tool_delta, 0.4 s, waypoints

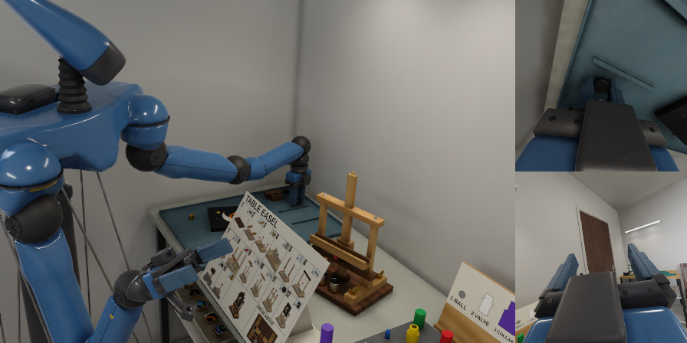R -70 511 792, 70 -59 -41, -51 0 -86, 94. L 181 920 1865, 0 100 1, -72 0 -69, 29. Base. Camera 943, 1 40 92, 100 -3 0

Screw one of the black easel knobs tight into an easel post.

R500500500 L500500498500500500471 B500500500
